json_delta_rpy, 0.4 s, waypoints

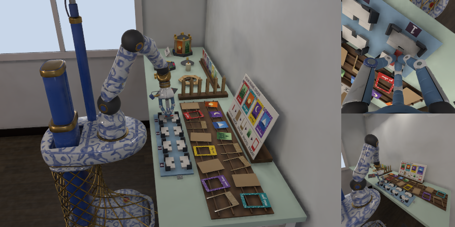R 346 127 42, 8 -26 -96, 0 97 -26, 3, tips 0 -13 146, 6 4 147, -6 4 147. Base. Camera 208 -1267 895, 9 85 -52, 99 -11 0

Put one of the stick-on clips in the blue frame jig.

{"arm": {"position": {"x": 0.8, "y": 1.8, "z": -1.9}, "rotation": {"roll": 1.3, "pitch": 4.7, "yaw": -0.4}, "grip": 0.00, "thumb": {"thumb_x": 0.0, "thumb_y": 5.4, "thumb_z": -2.4}, "index": {"index_x": -7.1, "index_y": -4.6, "index_z": -4.1}, "middle": {"middle_x": 6.9, "middle_y": -3.8, "middle_z": -4.0}}, "base": {"forward": 0.0, "left": -0.2, "turn_left": 0.0}}
